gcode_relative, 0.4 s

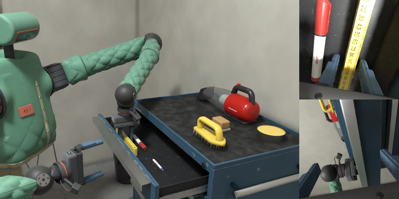R 556 -160 83, 47 88 0, 0 0 -100, 110. L 522 125 17, 0 0 -100, -71 -70 0, 35. Camera 1030 -963 606, -33 89 -32, 93 35 2

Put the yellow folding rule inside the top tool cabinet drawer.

T2 G91 G1 X-0.1 Y0.0 Z14.7
